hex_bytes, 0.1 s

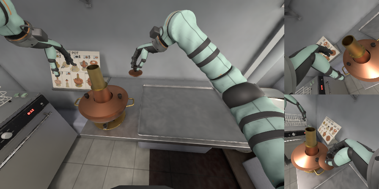R -26 200 390, -43 86 -29, -54 1 84, 14, tips 12 26 105, 20 51 105, 5 53 105. L -286 176 341, 0 100 0, 4 0 -100, 75, tips 13 5 105, 21 -82 105, 5 -83 105. Base. Head 0 37. Camera 1406, 0 67 74, 100 0 0

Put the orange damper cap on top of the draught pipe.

9078B2829800800800FF980080080080080080080080080080080080080080080011E800800800800800800800800800800800800800800
